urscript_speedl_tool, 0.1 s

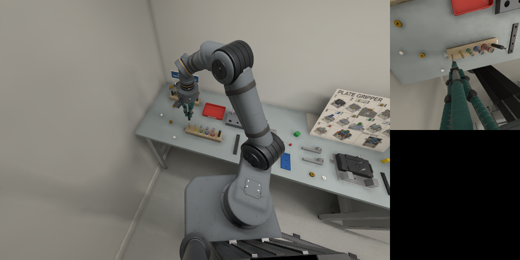R -33 643 516, 0 100 0, 98 0 21, 13. Camera 826, 0 84 54, 100 0 0

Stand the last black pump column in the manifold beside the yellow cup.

speedl(in_tool([-0.001, -0.003, 0.015, 0.00, 0.00, 0.00]), a=5)
rq_move(240)
